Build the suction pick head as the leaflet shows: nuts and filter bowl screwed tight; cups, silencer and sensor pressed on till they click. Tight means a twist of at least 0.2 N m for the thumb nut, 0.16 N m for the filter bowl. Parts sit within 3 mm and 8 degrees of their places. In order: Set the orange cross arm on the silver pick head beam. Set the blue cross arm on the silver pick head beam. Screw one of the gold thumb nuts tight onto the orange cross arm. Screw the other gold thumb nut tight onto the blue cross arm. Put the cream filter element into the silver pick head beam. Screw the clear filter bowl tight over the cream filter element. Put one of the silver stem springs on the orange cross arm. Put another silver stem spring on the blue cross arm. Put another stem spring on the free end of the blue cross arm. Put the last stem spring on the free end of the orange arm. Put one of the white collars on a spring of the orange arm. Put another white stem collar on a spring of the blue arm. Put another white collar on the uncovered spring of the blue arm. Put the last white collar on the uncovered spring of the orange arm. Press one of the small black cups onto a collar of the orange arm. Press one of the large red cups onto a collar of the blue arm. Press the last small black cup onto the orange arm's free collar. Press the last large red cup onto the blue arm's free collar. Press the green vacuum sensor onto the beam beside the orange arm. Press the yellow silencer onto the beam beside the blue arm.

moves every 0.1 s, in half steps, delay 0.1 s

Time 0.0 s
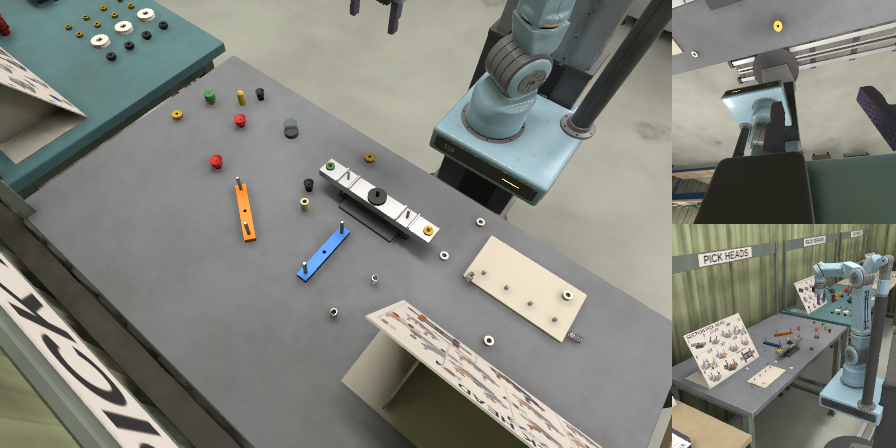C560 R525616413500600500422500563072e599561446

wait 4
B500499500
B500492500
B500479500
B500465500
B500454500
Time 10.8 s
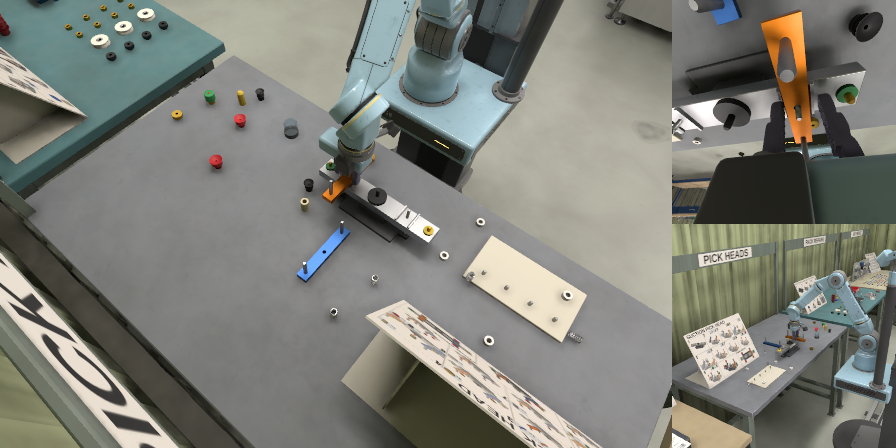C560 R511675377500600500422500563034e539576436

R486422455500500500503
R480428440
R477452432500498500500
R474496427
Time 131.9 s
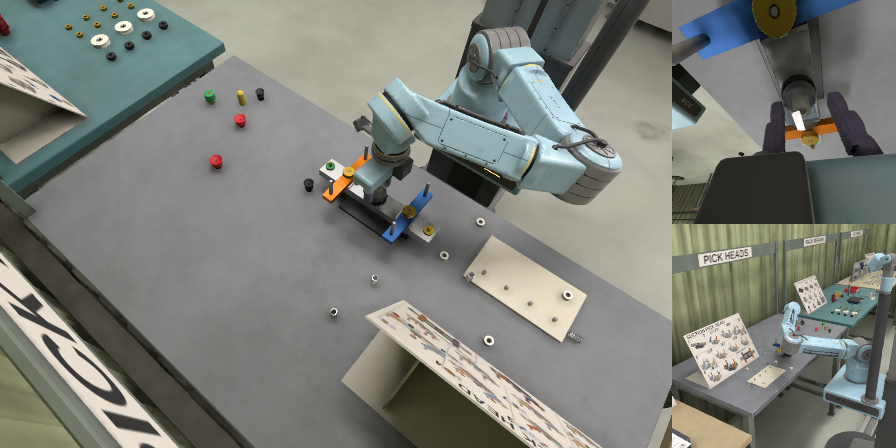C560 R526674371500600500431500428044e604643358

R498500502500486500500e496504499
R499500508500468500500e496498501
R496500513502444500500e499480504
R489500511502422498500
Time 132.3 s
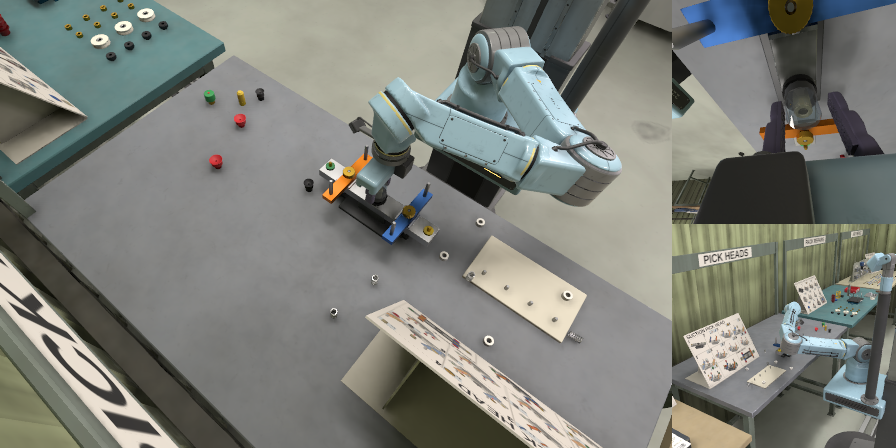C560 R526674373500600500450500414044e604641358

R485500506502410498500e496430519
R482500504500402500500e495426523
R482500500500396500500
R479500495500394498500
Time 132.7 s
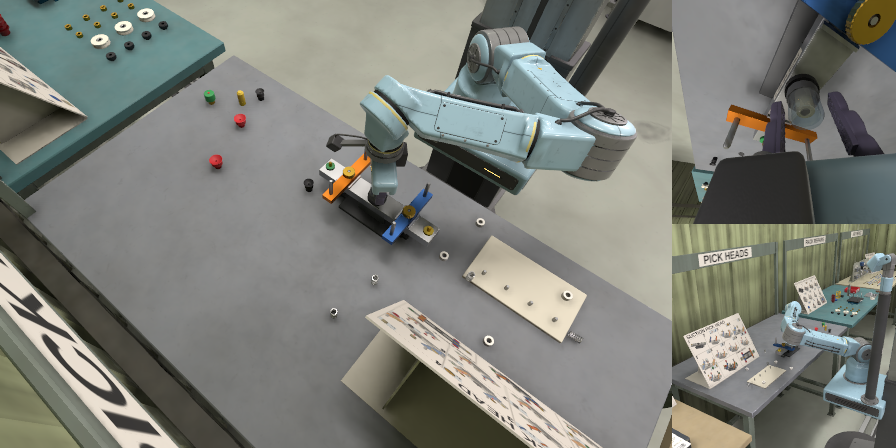C560 R522674374500600500521500402044e603626363

R483500492500394498500
R485498490500394500500
R488498485500396500500
R490500483502396500500
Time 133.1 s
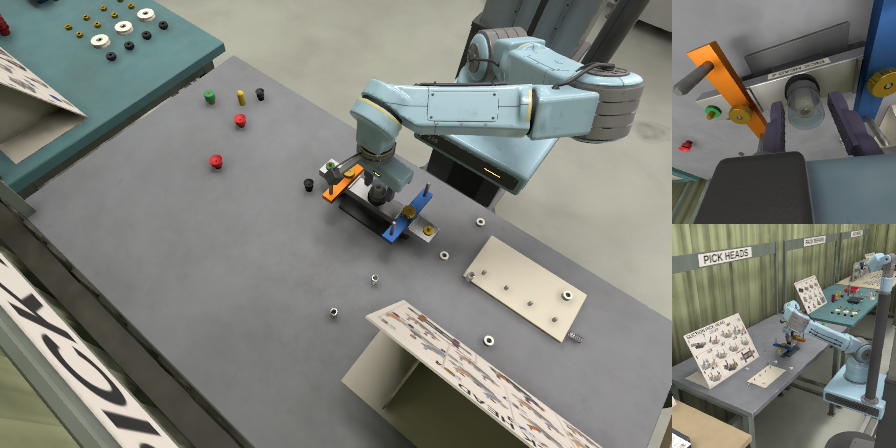C560 R519674371500600500585500448044e599612370

R494500483502396500500e484450530
R497500480500394498500e484450532
R502498482500394498500e483450537
R506498481500394498500
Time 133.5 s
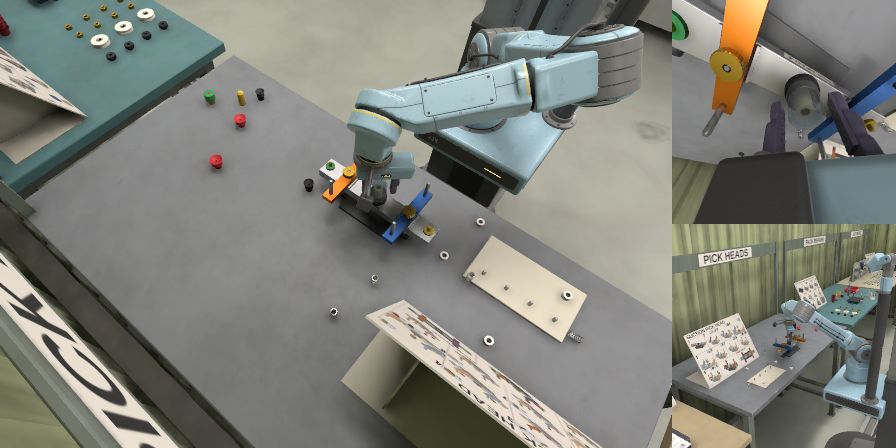C560 R518674367500600500597500525044e595601377

R510500483502394500500
R512500484500394500500
R515500488500394498500
R515500492502396498500e483462539
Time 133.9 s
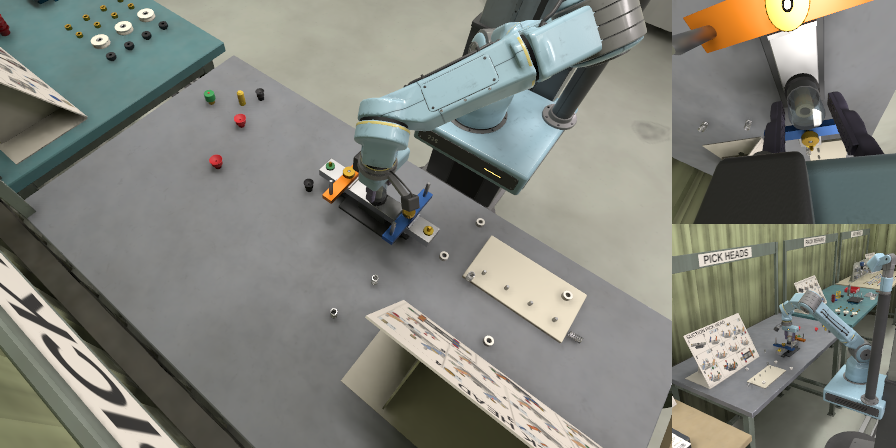C560 R520674364500600500549500587044e591590386

R518500496502396500500e487466536
R520500497500394500500e485466540
R519498504500394498500e481466543
R519500506500394498500
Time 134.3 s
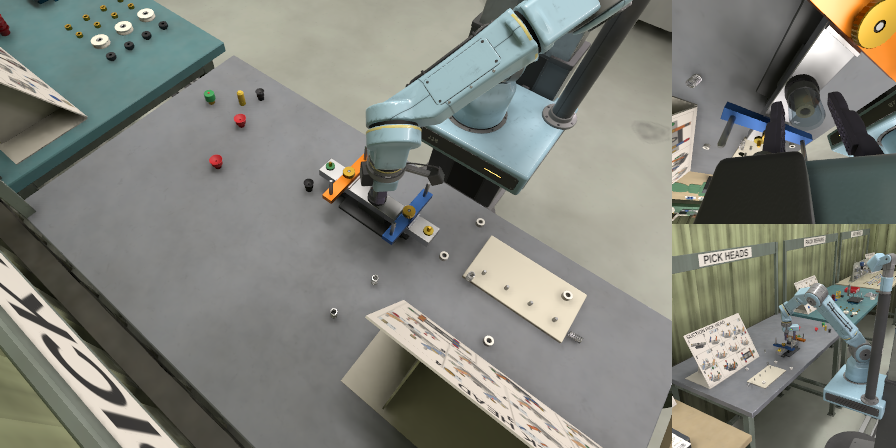C560 R524674363500600500471500596044e587583395

R517500508500396500500
R514500512500394500500
R510500517502394500500
R509500519502394500500e481482537
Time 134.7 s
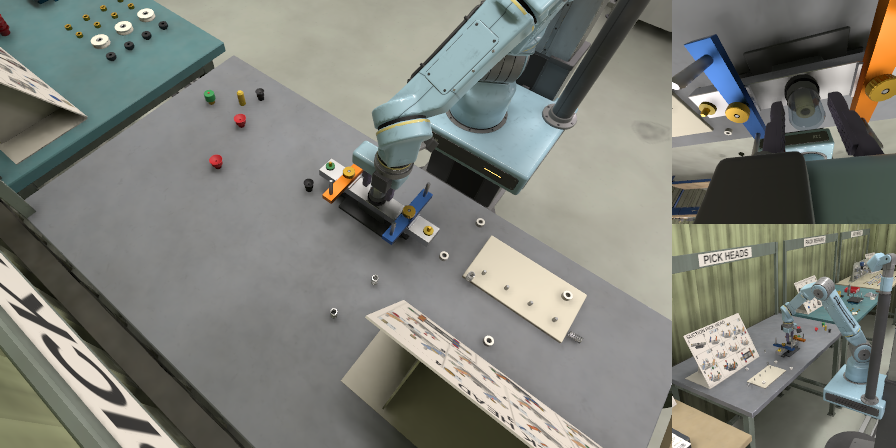C560 R527674366500600500411500546044e582577404

R507498519500394498500e480484535
R500498518500396498500e476486533
R496500519500396498500e474488532
R494500517500400500500e475490527
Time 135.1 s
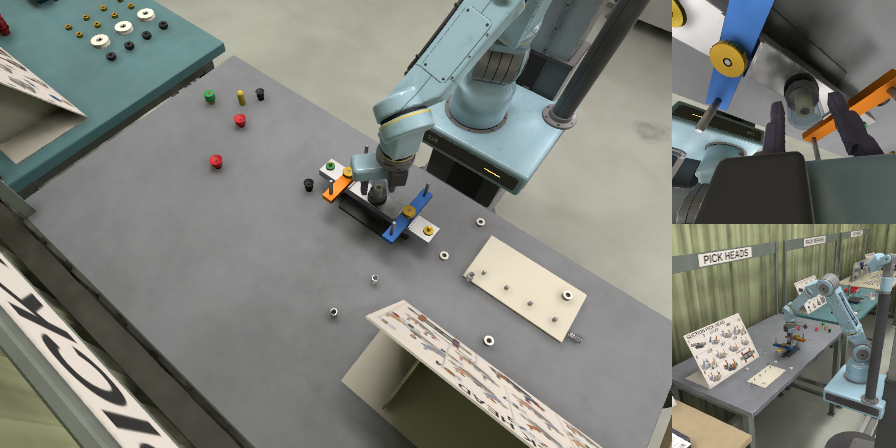C560 R528674370500600500405500468044e577574411

R492500513500412500500e479494521
R489500506500432498500
R490500499500456498460
R494500499500480500460
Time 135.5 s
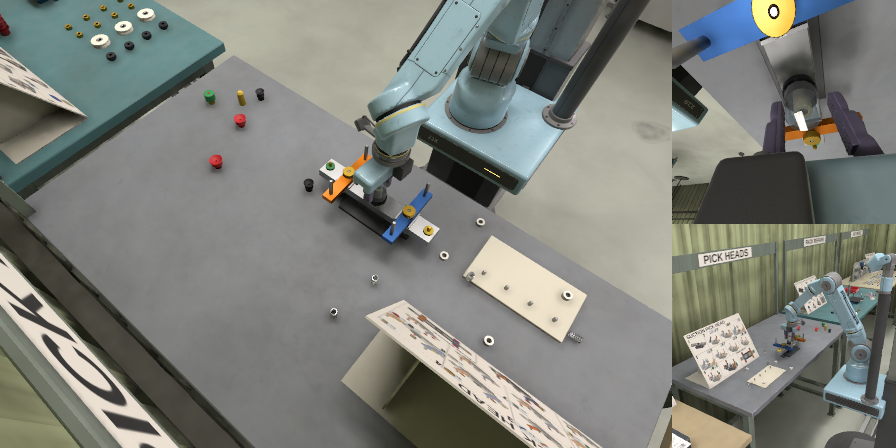C560 R526674372500600500434500425043e573573415

R498500498500496502460
R498500498500502500466
hold
R498500500
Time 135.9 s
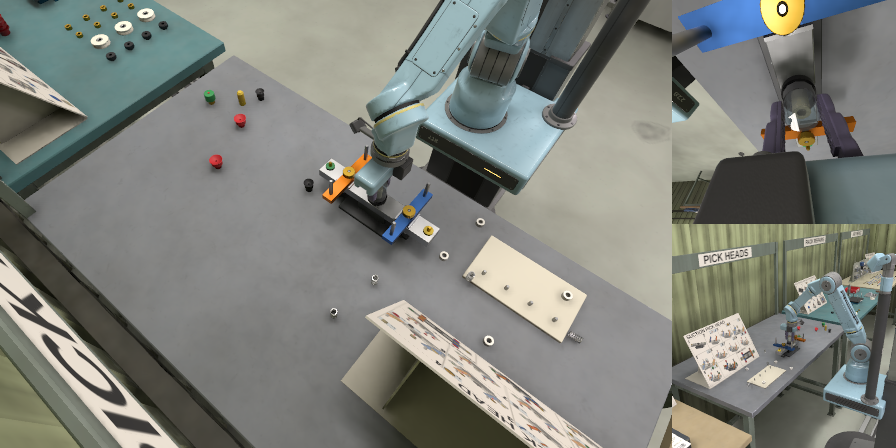C560 R526674372500600500436500423033e573573415

R498500498500510500500
R499500496500530500500
R503500494500556502500
R503500490500580502500
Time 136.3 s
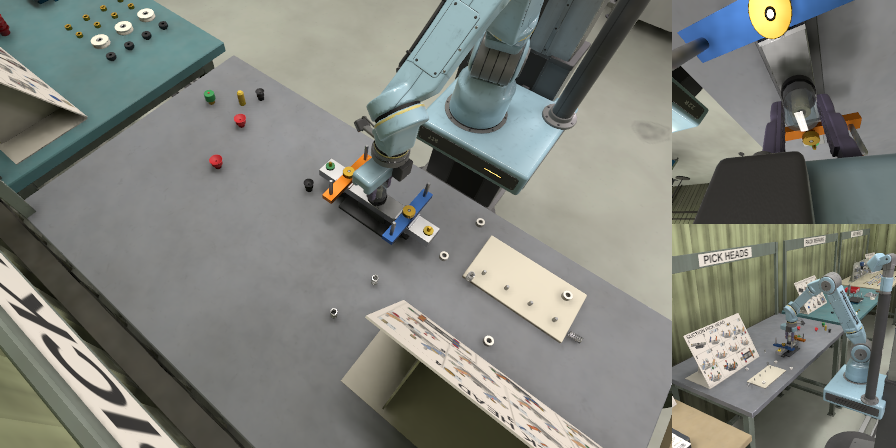C560 R526674371500600500421500439033e574573413

R502500488500596502500
R500500486500608502500e530510468
R498500486500612502500
R494500487501612504500
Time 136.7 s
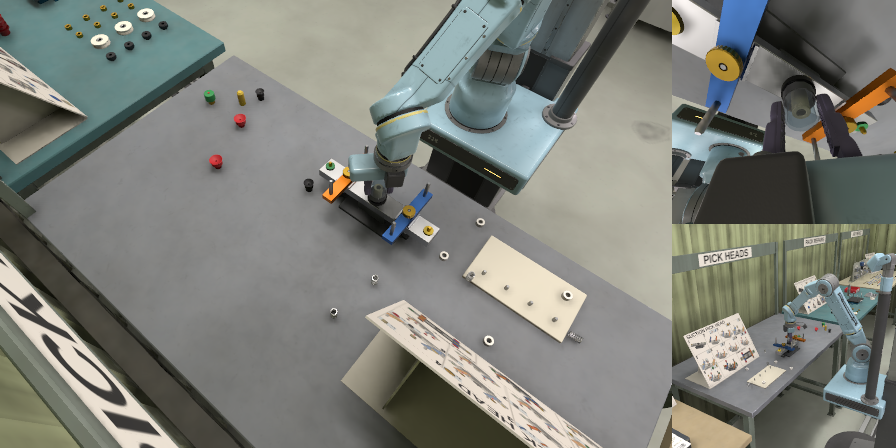C560 R527674368501600500401501510033e579576407

R492500487501612504500
R491500489501612504500
R487500492501612504500e530526456
R487500494502612502500e532530451
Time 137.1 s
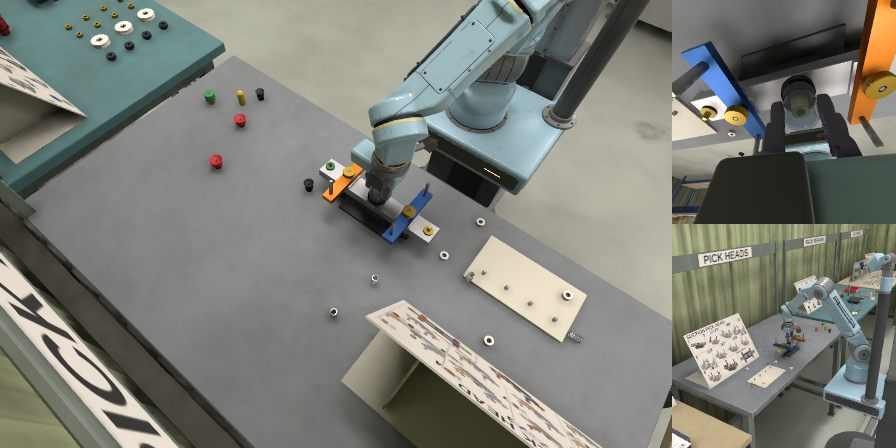C560 R525674365501600499441501581033e584580400

R485500496503612504500e530532452
R484500500503612504500e528534454
R484500502502612502500e528538454
R487500506502610502500e528540452
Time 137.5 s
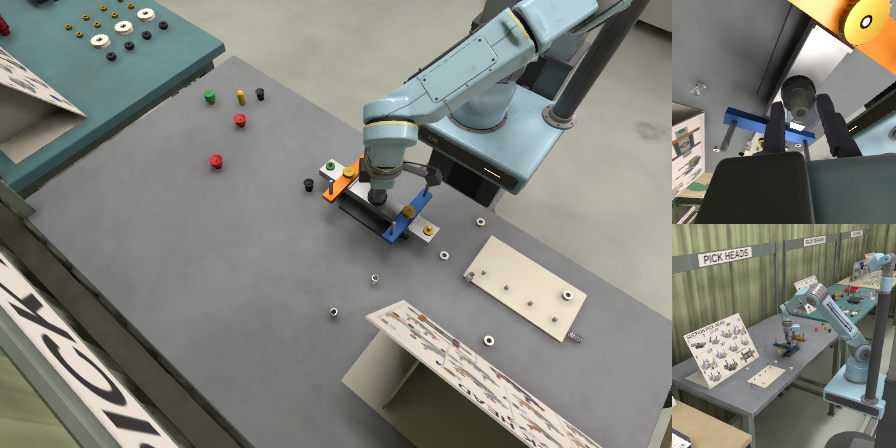C560 R522674364501600499521501598033e590587390

R487500508502610502500e528544452
R489500509502608502500
R491500511502608502500
R496500513502610502500
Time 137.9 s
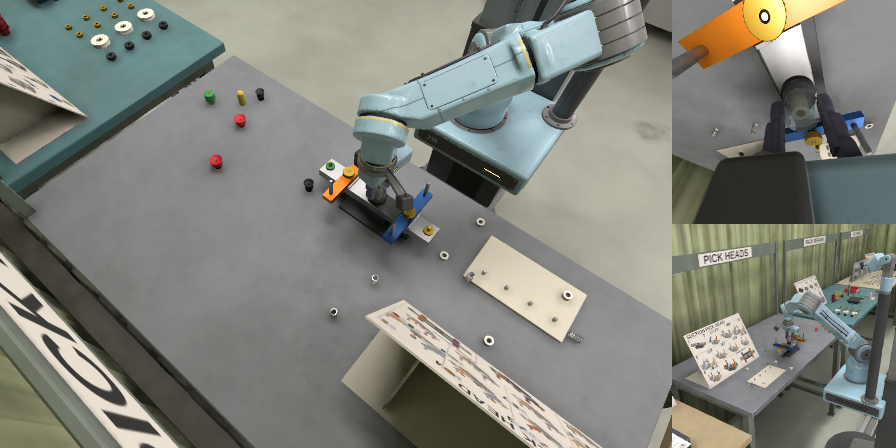C560 R519675366501600499587500550033e595596381

R498498514502608502500
R500498514502610502500e522560455
R504498514500608502500e522566455
R506498511500608502500
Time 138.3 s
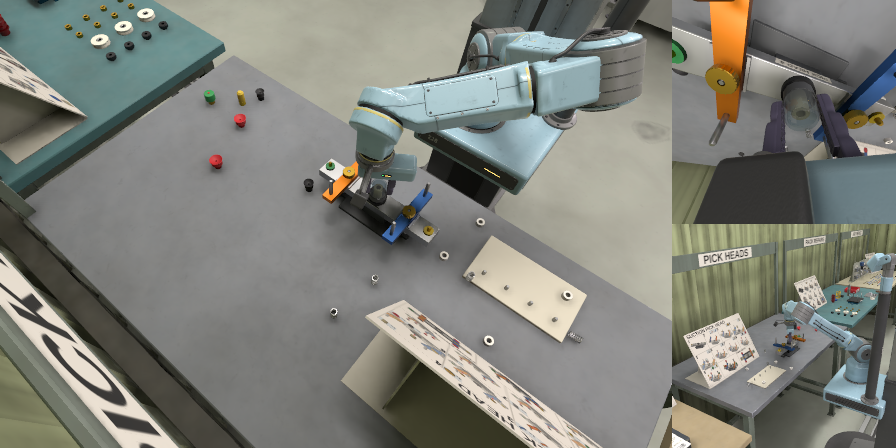C560 R519675370501600499595499470033e599608371

R509498511500608502500
R511498509500608502500
R513498506500612502500
R515498504500612502500
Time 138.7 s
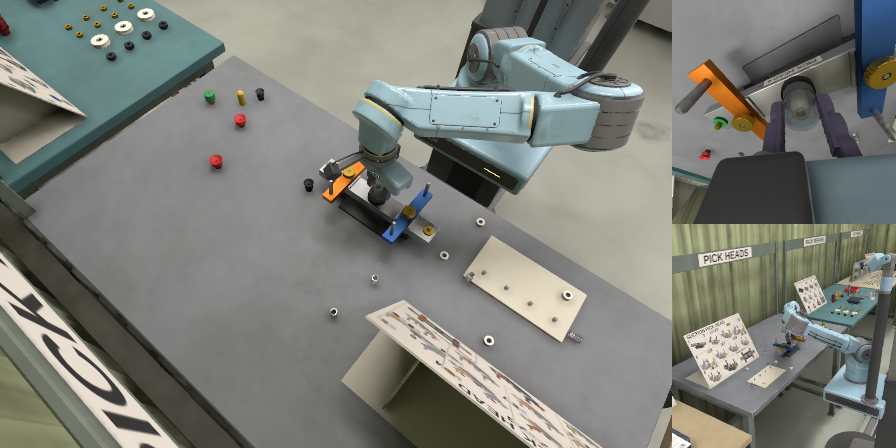C560 R521675372501600499543499410033e602622364

R516498502500610502500
R518500498500610502500
R513500494500596500500
R509502495500572500500
